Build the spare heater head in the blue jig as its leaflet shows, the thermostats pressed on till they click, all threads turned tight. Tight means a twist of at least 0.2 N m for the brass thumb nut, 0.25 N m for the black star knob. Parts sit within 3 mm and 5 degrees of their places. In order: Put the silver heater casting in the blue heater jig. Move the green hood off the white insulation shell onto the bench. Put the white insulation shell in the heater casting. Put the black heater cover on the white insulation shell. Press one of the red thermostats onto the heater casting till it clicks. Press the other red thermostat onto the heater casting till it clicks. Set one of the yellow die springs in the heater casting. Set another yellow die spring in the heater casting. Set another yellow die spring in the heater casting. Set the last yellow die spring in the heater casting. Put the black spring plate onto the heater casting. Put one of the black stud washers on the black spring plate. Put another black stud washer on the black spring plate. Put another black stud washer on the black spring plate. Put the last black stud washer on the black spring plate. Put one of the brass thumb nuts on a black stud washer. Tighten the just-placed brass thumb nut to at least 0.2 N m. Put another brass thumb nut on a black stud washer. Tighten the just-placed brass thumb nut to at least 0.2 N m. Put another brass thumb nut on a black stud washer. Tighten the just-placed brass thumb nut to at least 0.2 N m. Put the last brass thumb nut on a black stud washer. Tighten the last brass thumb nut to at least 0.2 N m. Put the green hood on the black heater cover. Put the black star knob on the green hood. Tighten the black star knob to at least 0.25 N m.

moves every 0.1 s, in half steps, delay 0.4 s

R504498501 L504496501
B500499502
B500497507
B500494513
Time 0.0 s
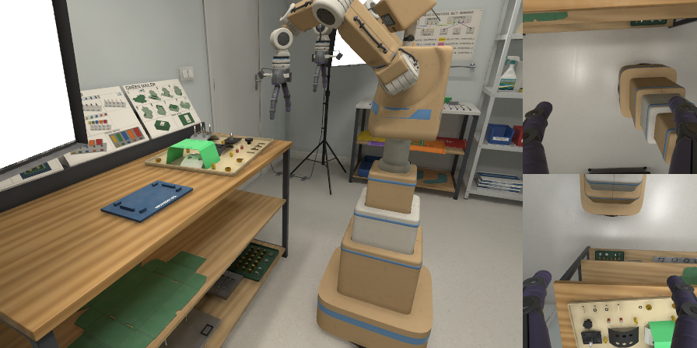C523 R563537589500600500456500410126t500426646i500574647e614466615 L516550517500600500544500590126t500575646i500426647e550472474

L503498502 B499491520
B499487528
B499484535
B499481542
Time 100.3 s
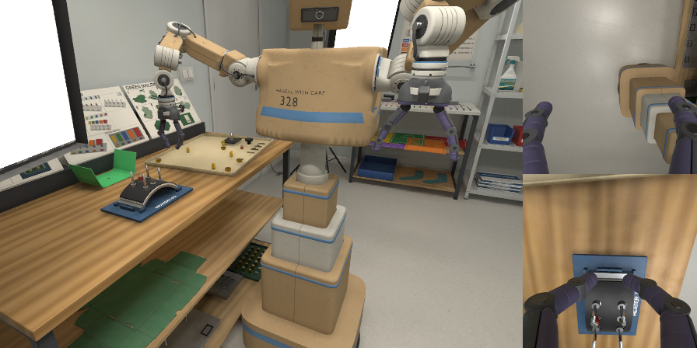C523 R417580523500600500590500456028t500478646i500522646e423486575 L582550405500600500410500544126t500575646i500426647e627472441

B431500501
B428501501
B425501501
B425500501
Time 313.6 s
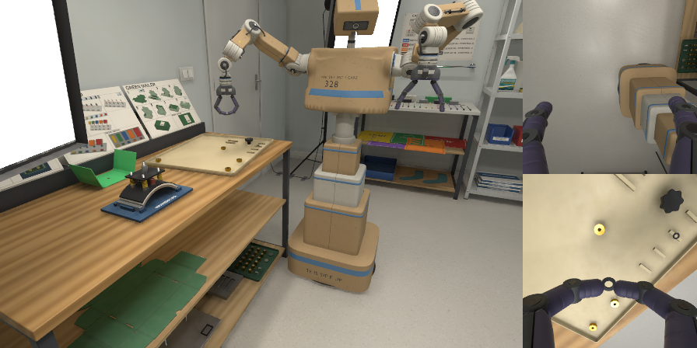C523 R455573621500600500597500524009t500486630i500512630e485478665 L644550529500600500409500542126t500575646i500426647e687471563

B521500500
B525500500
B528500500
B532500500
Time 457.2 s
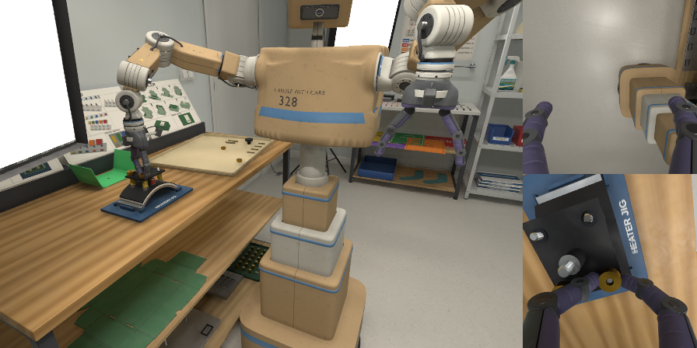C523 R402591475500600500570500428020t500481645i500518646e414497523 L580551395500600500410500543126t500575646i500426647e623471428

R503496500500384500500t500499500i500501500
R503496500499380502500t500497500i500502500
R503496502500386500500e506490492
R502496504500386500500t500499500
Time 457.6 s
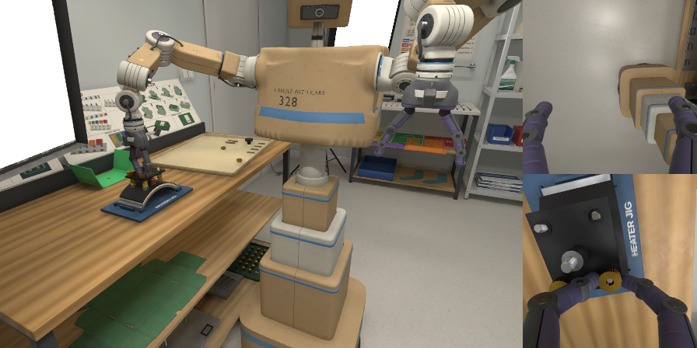C523 R402591475500600500593500463021t500481645i500519646e415496523 L580551395500600500410500543126t500575646i500426647e623471428

R502498504500384500500
R503496502500384500500
R502496501499382502500
R500496503500400500500t500503501i500500501
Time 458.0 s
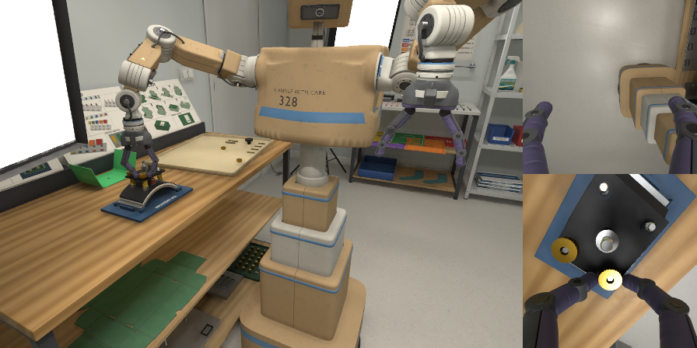C523 R402591475501600500590500543025t500479646i500521646e416493521 L580551395500600500410500543126t500575646i500426647e623471428

R500496503500476500500t500503499i500496499
R502496501500562500500t500507498i500488497
R503498502499608502500t500512495i500481493
R502498501499616502500t500512496i500481493
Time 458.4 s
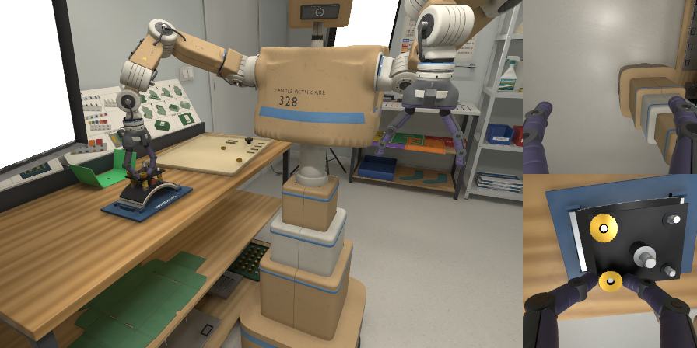C523 R402591475500600501538499593025t500480646i500521646e419489519 L580551395500600500410500543126t500575646i500426647e623471428

R502498501500616500500
R500498503500618500500t500511496i500485494e489526504
R501496506500618500500t500512496i500483494
R502496504500616500500
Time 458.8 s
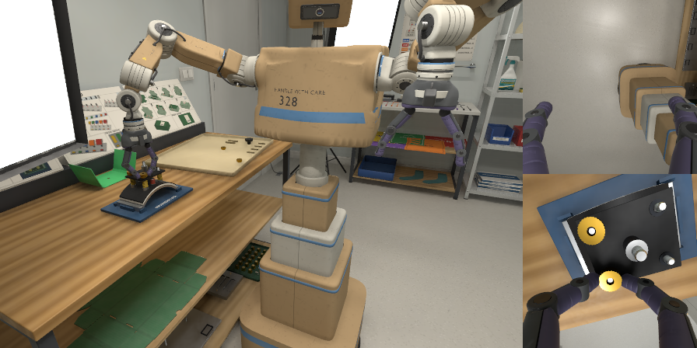C523 R402591475500600500585500553020t500482645i500518646e417491521 L580551395500600500410500543126t500575646i500426647e623471428

R502496501500616500500
R503498502500610500500
R504498505500570500500
hold
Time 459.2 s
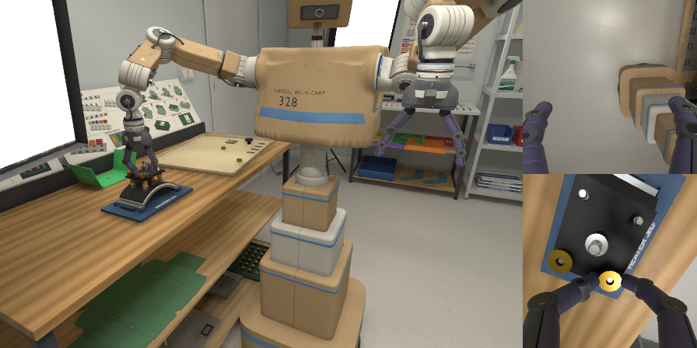C523 R402591475500600500593500463019t500482646i500518646e415495523 L580550395500600500410500543126t500575646i500426647e623471428

R506498505501504498500
Rt500510496i500486495
hold
R503496502500500500500
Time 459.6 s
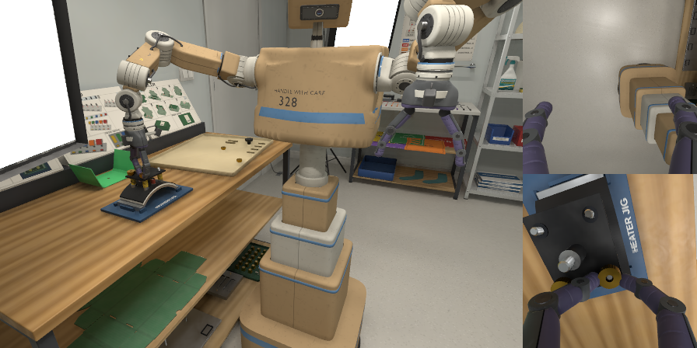C523 R401591475499600500570500429018t500482646i500517646e414497523 L580551395500600500410500543126t500575646i500426647e623471428

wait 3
R502496501500500500500
hold
R503496502
hold
hold
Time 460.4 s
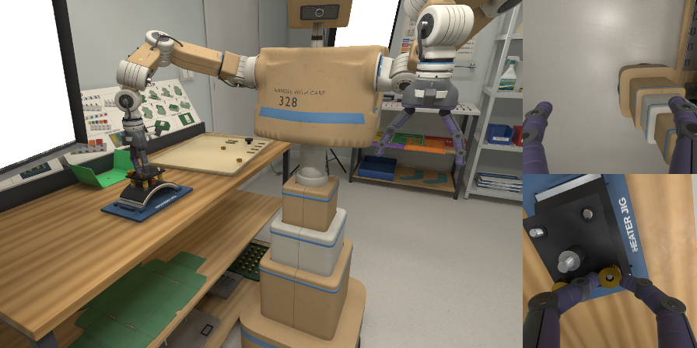C523 R401591474500600500569500428018t500482645i500517646e414497523 L580551395500600500410500543126t500575646i500426647e623471428

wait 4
R505498504500458500500t500506498i500493497
R506498505500416500500t500501500i500499500
R508498506500394500500t500498500i500502500
R506498505500394500500t500497500i500502500
R503496502500394500500
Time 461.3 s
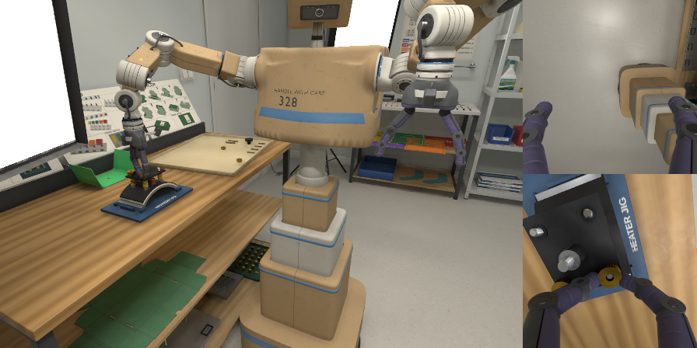C523 R401591474500600499582500442019t500482646i500518646e414496523 L580551395500600500410500543126t500575646i500426647e623471428

R502496501500396500500
R502496501500398500500e508492486
R502496501499394502500
R502498501499394502500
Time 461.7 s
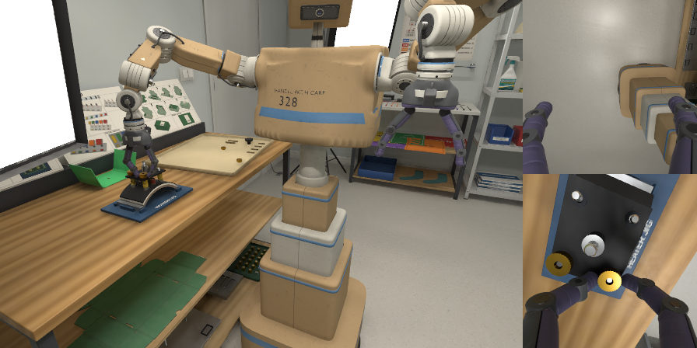C523 R402591475500600500600500505025t500479646i500520646e416493522 L580551395500600500410500543126t500575646i500426647e623471428

R502496501500402500500
R502496501500438500500
R502496501500476500500
hold
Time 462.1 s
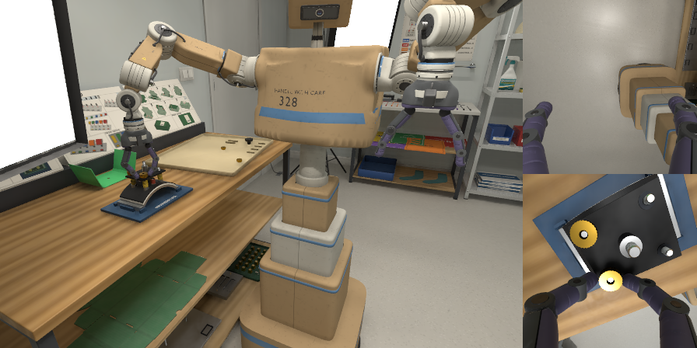C523 R402591475500600500563500578026t500478646i500521646e418490520 L580551395500600500410500543126t500575646i500426647e623471428

hold
R500498503
R499498504499500502500t500504500i500501500
hold
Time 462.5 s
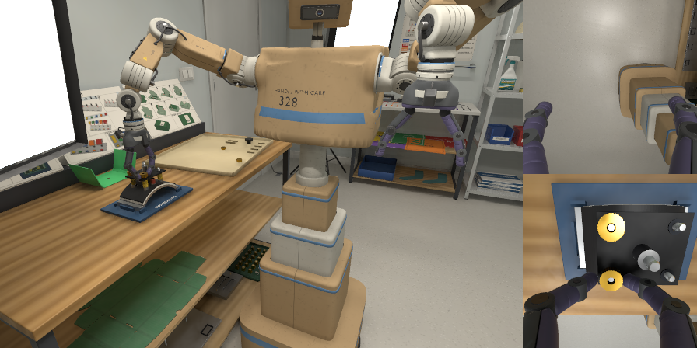C523 R402591475501600500547499588026t500478646i500521646e419488519 L580551395500600500410500543126t500575646i500426647e623471428

Rt500504500
Rt500501500i500499500
Rt500508497i500486496
Rt500520490i500469486
Rt500531482i500456473
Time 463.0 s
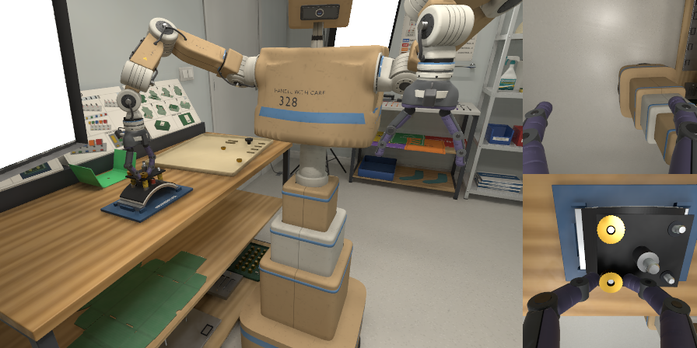C523 R402591475500600500547500588024t500481646i500522646e419488520 L580551395500600500410500543126t500575646i500426647e623471428

Rt500532481i500455471
Rt500533481i500455470
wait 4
R502494504
hold
hold
R503494502500502500500
R503494502500518500500
R503494502500534500500
R502494504500542500500
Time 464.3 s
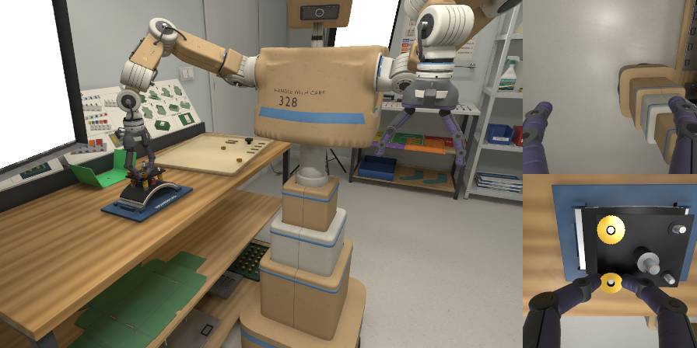C523 R402591475500600500547500588018t500484645i500518645e419488520 L580551395500600500410500543126t500575646i500426647e623471428

R503494502500544500500
R503494502500544500500
R503494502500542500500
R503494502500532500500
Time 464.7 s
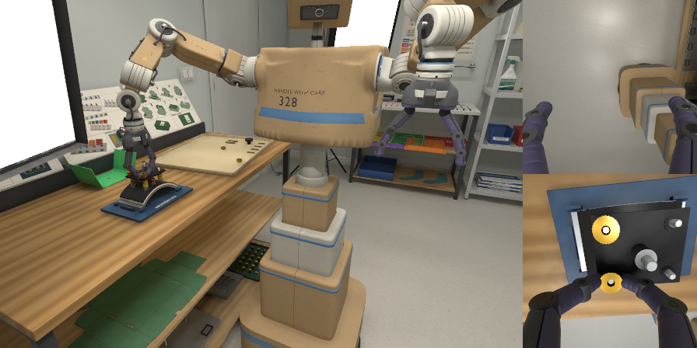C523 R402591475500600500563500577018t500484645i500518645e418489520 L580551395500600500410500543126t500575646i500426647e623471428

R503494502500522500500
R503494502500518500500
R503494502500516500500
R503496502500494500500
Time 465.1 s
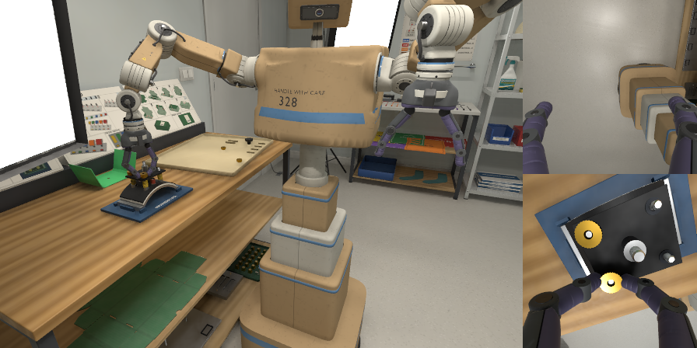C523 R402591475500600500582500557018t500484645i500518645e417490521 L580550395500600500410500543126t500575646i500426647e623471428

hold
hold
hold
hold
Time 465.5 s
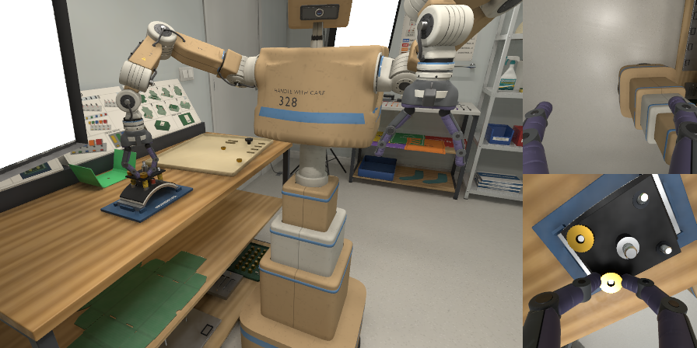C523 R402591475501600500586499552018t500484645i500518645e417491521 L580551395500600500410500543126t500575646i500426647e623471428

R503496502500508500500
R503496502500522500500
R503496502500528500500
hold
hold
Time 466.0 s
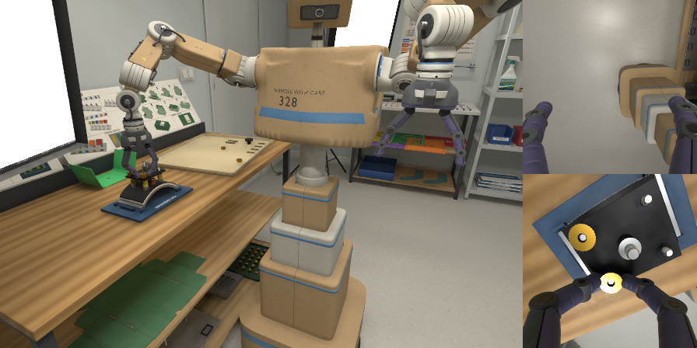C523 R402591475501600500584499554018t500484645i500518645e417491521 L580551395500600500410500543126t500575646i500426647e623471428

hold
Rt500520490i500470485
Rt500504499i500494499
Rt500498500i500501500
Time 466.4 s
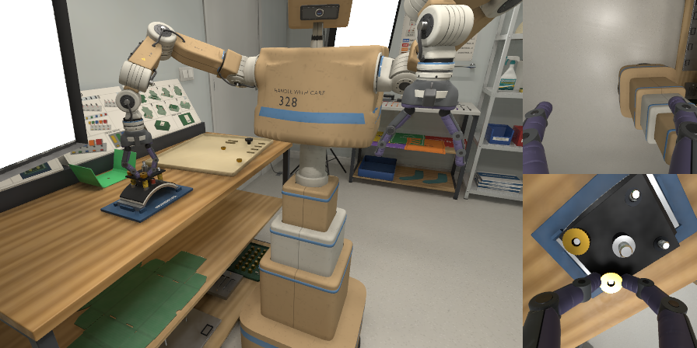C523 R402591475501600500590499543018t500484645i500518645e417491521 L580551395500600500410500543126t500575646i500426647e623471428

Rt500497500i500504500
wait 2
Ri500501500
hold
R502490501i500499500
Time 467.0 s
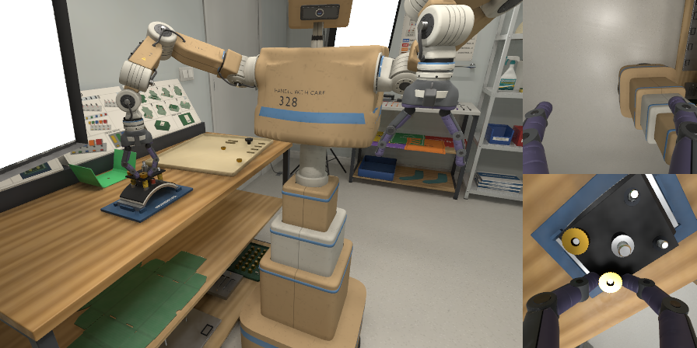C523 R402591475501600500591499542026t500480645i500522646e417491521 L580551395500600500410500543126t500575646i500426647e623471428

R502474501
R503456502t500499500
R506438505500498500500t500497500i500501500
R516432509500488500500t500497501i500502501
R538438523500470500500t500497501
R558454536500452500500t500496501i500504501
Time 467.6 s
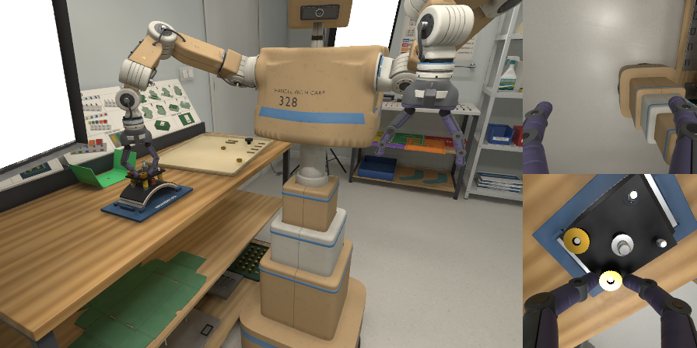C523 R402587475501600500591499542025t500480645i500522646e418489522 L580551395500600500410500543126t500575646i500426647e623471428

R577470545500436500500
R583484549502430501500
R583492549502430501500e501488536
R574496545501436498500
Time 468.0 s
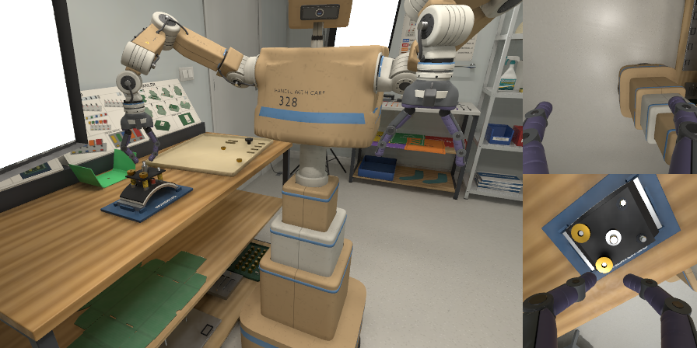C523 R409575479500600499581500559031t500476646i500524647e420480529 L580551395500600500410500543126t500575646i500426647e623471428

R557498535501450498500
R538498523501468498500
R519498512
hold
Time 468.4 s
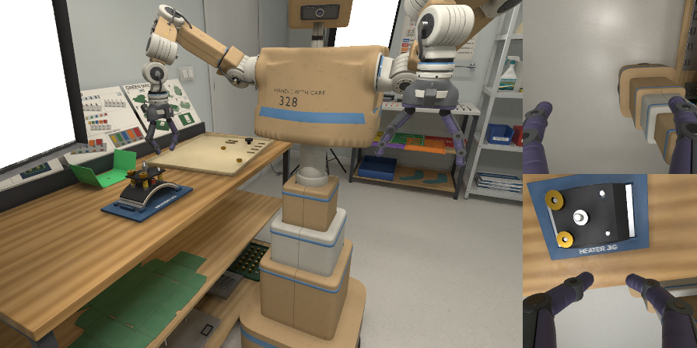C523 R423573488499600499548501588035t500474646i500526647e421477538 L580551395500600500410500543126t500575646i500426647e623471428

hold
hold
hold
hold
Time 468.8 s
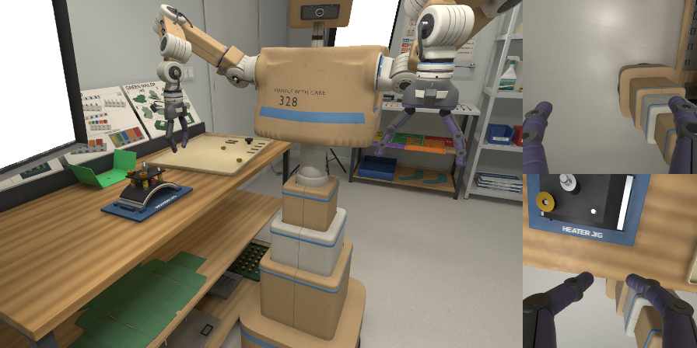C523 R430573492499600500530500595035t500474646i500526647e421476540 L580551395500600500410500543126t500575646i500426647e623471428

R502498501
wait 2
R502498501
B496500500
B488500500
B478500500
B468500500
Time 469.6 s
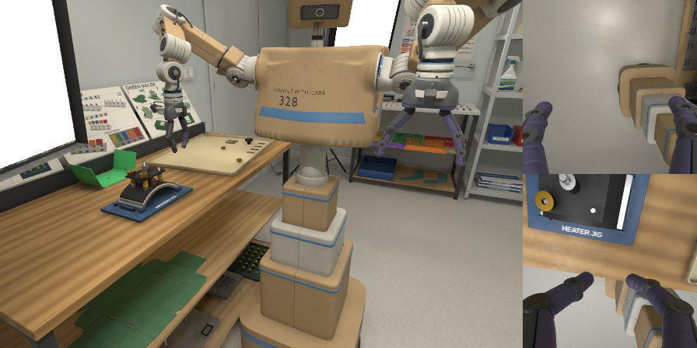C523 R430573492500600500531500595035t500474646i500526647e421476539 L580551395500600500410500543126t500575646i500426647e623471428

B458499501
B450499501
B442500501
B436500500
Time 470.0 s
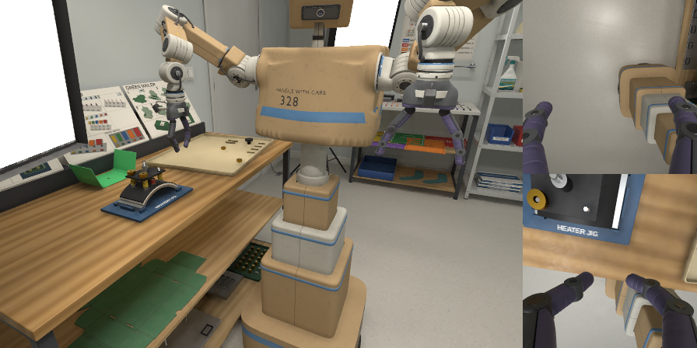C523 R432573497500600500531500595035t500474646i500526647e424476548 L582551400500600501410500543126t500575646i500426647e627471436

B433499500
B429499501
B427499501
B428499501
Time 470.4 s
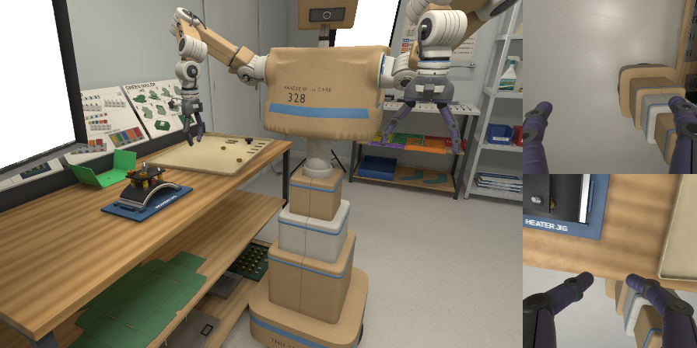C523 R442573517500600500530500595035t500474646i500526647e434476568 L592550420500600500410500543126t500575646i500426647e637471457

B431499501
B434500501
B440500500
B445500500
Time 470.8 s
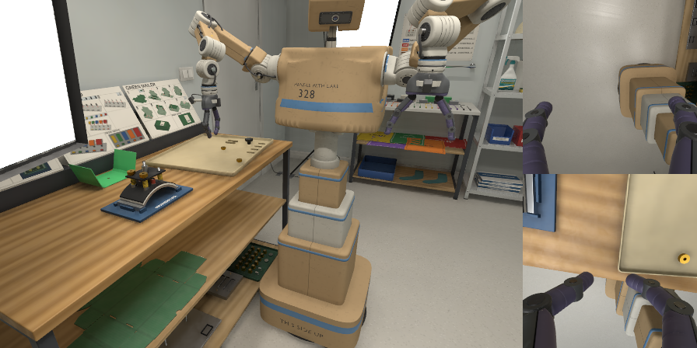C523 R456573547500600500530500595035t500474646i500526647e447476594 L606550451500600500410500543126t500575646i500426647e649471484

B453499501
B463499501
B473500500
B482500500
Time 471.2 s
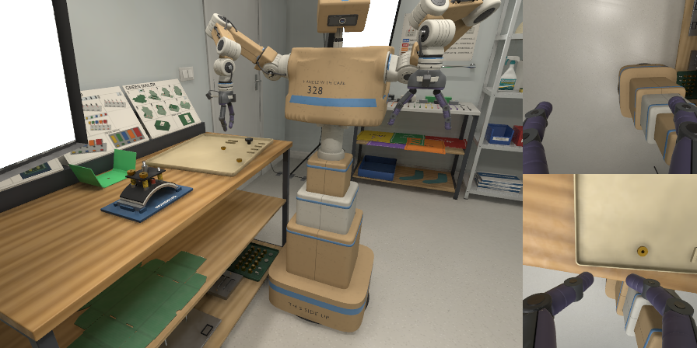C523 R466573569500600500530500595035t500474646i500526647e457476616 L617551473500600500410500543126t500575646i500426647e660471506

hold
hold
hold
hold
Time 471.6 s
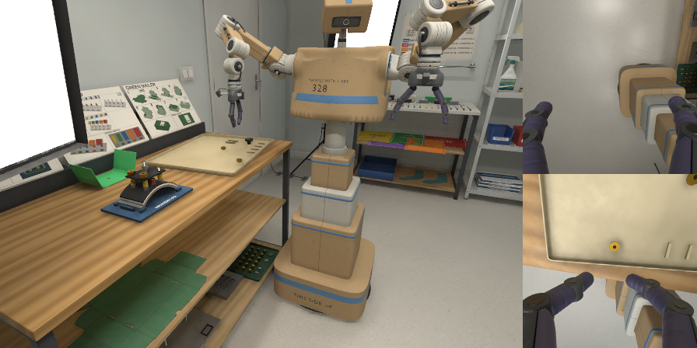C523 R471573579500600500530500595035t500474646i500526647e463477627 L622551484500600500410500543126t500575646i500426647e665471518

hold
R504514505
R502536501
R500556500
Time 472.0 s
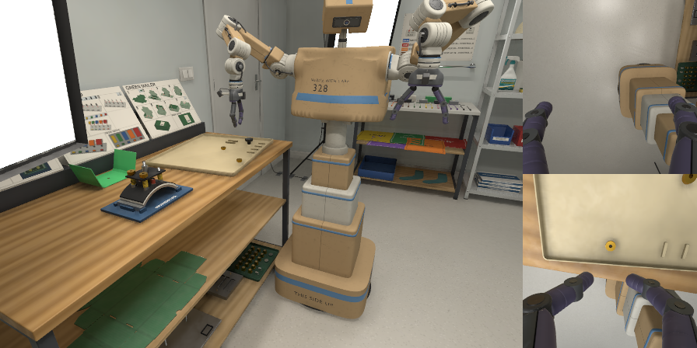C523 R471573580500600500530500595035t500474646i500526647e463476628 L622551484500600501410500543126t500575646i500426647e665471518

R499564502
R501570506
R502570504
R502570504
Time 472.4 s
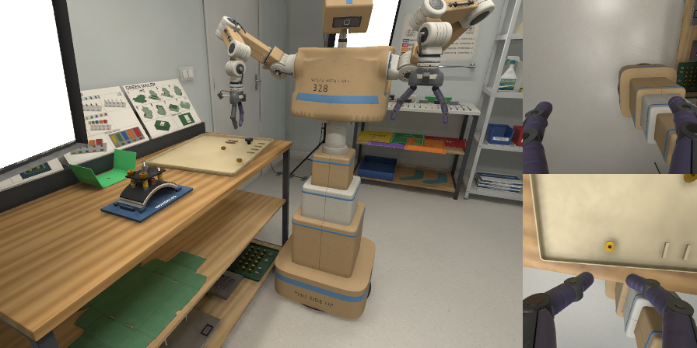C523 R472578580500600500530500595036t500474646i500526647e461480625 L623551485500600500410500543126t500575646i500426647e665471518

R502570501497498500500
R503570502
R502568504
R502560504500500500500
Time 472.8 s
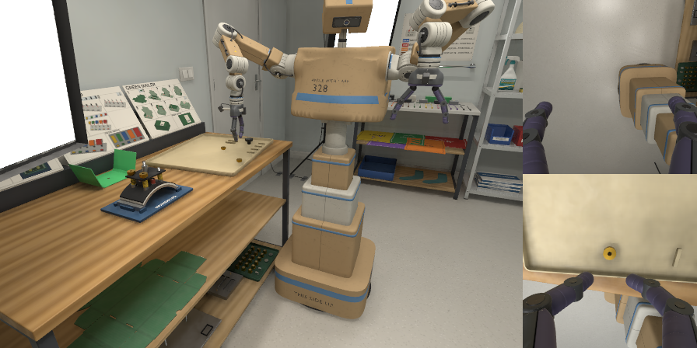C523 R472594580500600500530500595036t500474646i500526647e458488618 L623551485500600500410500543126t500575646i500426647e666471518

R500550503
R502538501
R502528501
R502512501
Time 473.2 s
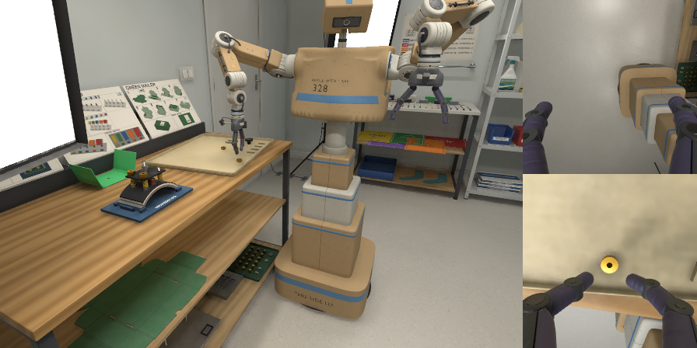C523 R472609581500600500529500596036t500474646i500526647e456497612 L623551485500600500410500543126t500575646i500426647e666471518

hold
hold
R500498500
R501498498t500505500i500495500
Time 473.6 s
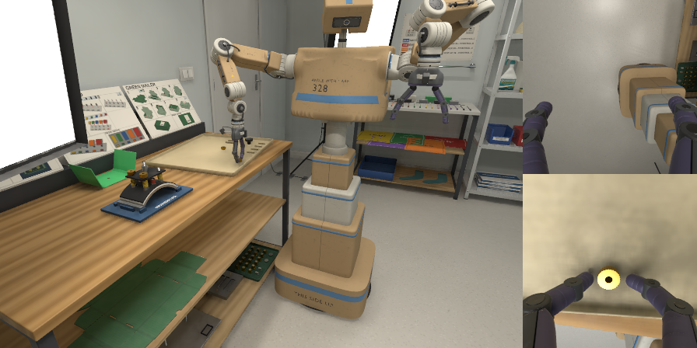C523 R472616581500600500529500596036t500474646i500526647e456501609 L623551485500600500410500543126t500575646i500426647e666471518

R501498498
Rt500505500i500495500
Rt500505500i500495500
Rt500505500i500495500
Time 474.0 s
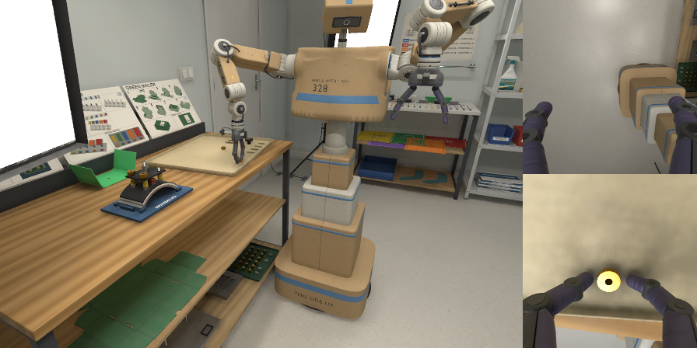C523 R472616580500600500529500596032t500476646i500525647e456501609 L623551485500600500410500543126t500575646i500426647e666471518

Rt500505500i500495500
Rt500503499i500496499
Rt500507497i500488496
Rt500512495i500481492
